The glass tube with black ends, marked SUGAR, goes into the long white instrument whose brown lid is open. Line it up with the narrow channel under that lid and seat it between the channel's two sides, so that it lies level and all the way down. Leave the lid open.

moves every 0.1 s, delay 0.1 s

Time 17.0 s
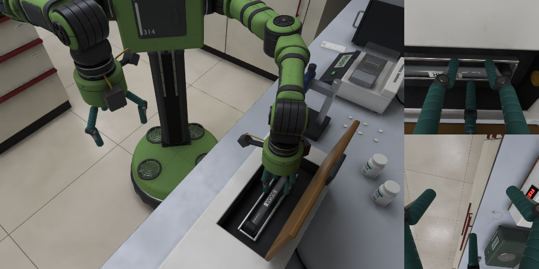C550 R453612351500600500599500512102e406568401 L544655340508599494514505599043e549598413

L498472501
L495458504
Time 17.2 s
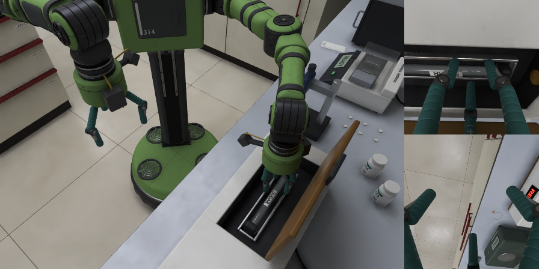C550 R453612351500600500599500512102e406568401 L544653340508599494514505599043e549597413

L490447507500500500509
L486440511e499468506
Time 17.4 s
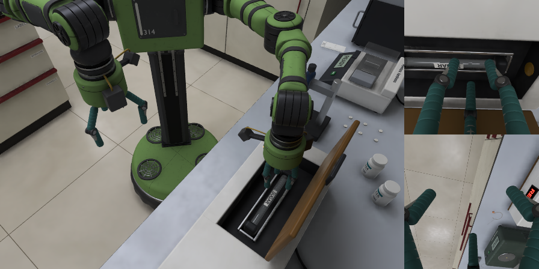C550 R453612351500600500599500512102e406568401 L544647340508599493514505599043e549594413

L483443514500499500518
L482453515
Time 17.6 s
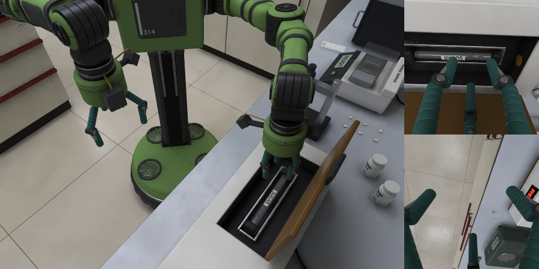C550 R453612351500600500599500512102e406568401 L542637342508599493514505599053e549589414

L486469512
L492484506
